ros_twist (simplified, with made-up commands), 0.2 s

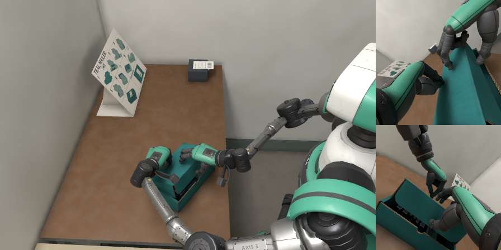R 482 9 129, 48 1 -88, 88 1 48, 55, tips 15 11 124, 24 81 125, 7 81 125, -10 40 65, -22 39 59. L 571 30 114, 7 -35 -93, -18 92 -36, 0, tips 15 -50 122, 24 -49 125, 6 -51 124, -10 -42 57, -22 -42 52. Base. Camera 148 605 1028, 35 -61 -71, -88 -48 -2

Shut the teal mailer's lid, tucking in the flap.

right_twist: {linear: {x: 0.000, y: 0.000, z: 0.000}, angular: {x: 0.00, y: 0.00, z: 0.00}}
right_gripper: {position: 0.051}
right_thumb: {thumb_x: -0.004, thumb_y: 0.005, thumb_z: 0.005}
right_index: {index_x: 0.000, index_y: 0.000, index_z: 0.000}
right_middle: {middle_x: 0.000, middle_y: 0.000, middle_z: 0.000}
right_ring: {ring_x: 0.000, ring_y: 0.000, ring_z: 0.000}
right_little: {little_x: 0.000, little_y: 0.000, little_z: 0.000}
left_twist: {linear: {x: 0.000, y: 0.000, z: 0.000}, angular: {x: 0.00, y: 0.00, z: 0.00}}
left_gripper: {position: 0.000}
left_thumb: {thumb_x: -0.010, thumb_y: 0.079, thumb_z: 0.048}
left_index: {index_x: 0.017, index_y: -0.040, index_z: 0.023}
left_middle: {middle_x: 0.003, middle_y: -0.040, middle_z: 0.028}
left_ring: {ring_x: 0.000, ring_y: -0.001, ring_z: -0.005}
left_little: {little_x: -0.001, little_y: -0.003, little_z: -0.006}
cmd_vel: {linear: {x: 0.000, y: 0.000}, angular: {z: 0.00}}
